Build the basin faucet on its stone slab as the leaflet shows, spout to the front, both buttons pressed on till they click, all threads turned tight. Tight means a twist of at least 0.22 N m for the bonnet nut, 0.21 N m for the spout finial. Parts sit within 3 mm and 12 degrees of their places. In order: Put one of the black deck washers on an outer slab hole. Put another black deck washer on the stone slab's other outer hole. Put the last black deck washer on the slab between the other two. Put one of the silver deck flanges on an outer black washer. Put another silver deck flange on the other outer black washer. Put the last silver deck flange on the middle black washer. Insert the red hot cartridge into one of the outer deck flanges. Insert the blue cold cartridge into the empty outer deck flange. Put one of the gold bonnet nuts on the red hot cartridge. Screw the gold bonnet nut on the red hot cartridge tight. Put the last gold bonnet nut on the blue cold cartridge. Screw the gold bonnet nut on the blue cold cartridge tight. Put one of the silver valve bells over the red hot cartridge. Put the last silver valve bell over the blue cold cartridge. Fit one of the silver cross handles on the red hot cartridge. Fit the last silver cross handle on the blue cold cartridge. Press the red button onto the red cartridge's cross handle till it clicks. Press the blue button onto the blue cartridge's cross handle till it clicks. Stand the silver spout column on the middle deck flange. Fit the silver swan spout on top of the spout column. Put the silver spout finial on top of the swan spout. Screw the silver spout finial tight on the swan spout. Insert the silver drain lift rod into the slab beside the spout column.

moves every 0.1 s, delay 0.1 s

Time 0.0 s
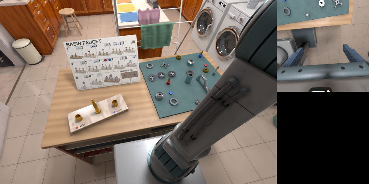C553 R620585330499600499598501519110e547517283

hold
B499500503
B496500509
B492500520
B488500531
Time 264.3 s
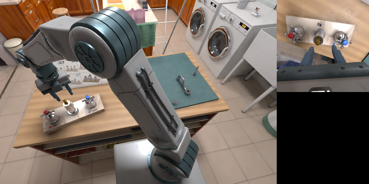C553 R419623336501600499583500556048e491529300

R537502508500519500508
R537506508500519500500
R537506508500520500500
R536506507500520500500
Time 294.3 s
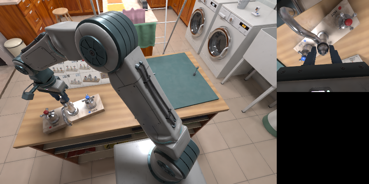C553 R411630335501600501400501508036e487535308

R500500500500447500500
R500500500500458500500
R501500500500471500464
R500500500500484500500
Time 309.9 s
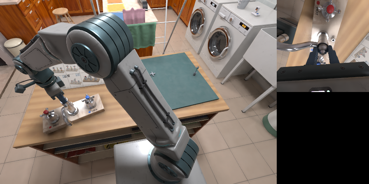C553 R411630335501600500441501581027e485534304

R501501500501555501500
R501501500501555501500
R501501500501556500500
R501501499500556500500
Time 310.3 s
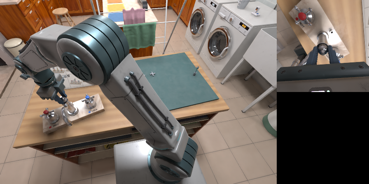C553 R411630335500600500518500598027e483534300

R501501499500555500500
R501501499500555500500e492501485
R501501499500555500500
R500501499500555501500
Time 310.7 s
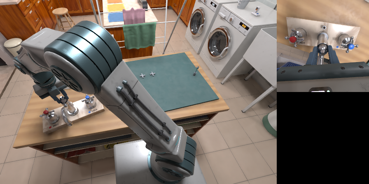C553 R412630335501600500584499554027e480534294

R500501499500556501500
R500501499500556501500
R500501499500555501500
R500501499500555501500
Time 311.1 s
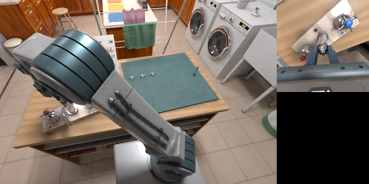C553 R412630335501600500597499475027e477535289

R500501499500555501500
R500501499501555501500
R500501499501555501500e491504484
R500501499501553501500
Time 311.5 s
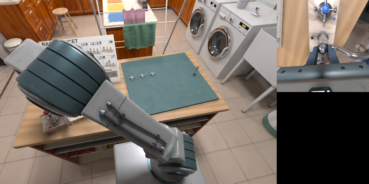C553 R412630335501600500548499412027e474536284

R500501499501543501500
R500501499501530501510
R500501499501516500509
R500501500501503500500
